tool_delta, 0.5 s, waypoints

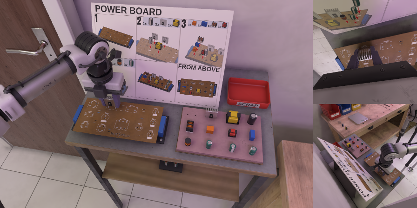R -181 621 472, 0 100 0, 98 0 -19, 33. Camera 675, -5 80 59, 100 6 0

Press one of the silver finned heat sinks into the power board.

R500500485500500500490
